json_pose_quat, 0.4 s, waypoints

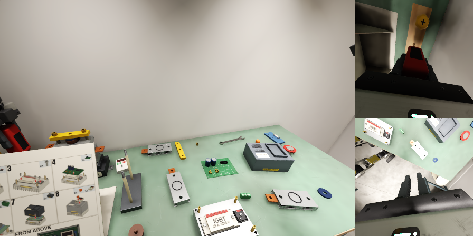R 440 -340 376, 0 1 -100, 90 -44 0, 18. L 389 653 216, 0 0 -100, 92 38 0, 42. Base. Camera 129 18 522, 85 17 -50, 19 -98 0
{"right": {"position": [0.440, -0.340, 0.376], "rotation": [0.003, -0.848, -0.530, -0.001], "gripper": 0.018}, "left": {"position": [0.389, 0.653, 0.216], "rotation": [0.001, 0.555, 0.832, 0.000], "gripper": 0.042}, "base": [0.000, 0.000, 0.000]}

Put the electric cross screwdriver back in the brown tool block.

{"right": {"position": [0.440, -0.341, 0.376]}, "left": {"position": [0.389, 0.653, 0.180], "rotation": [0.001, 0.555, 0.832, 0.001], "gripper": 0.032}}
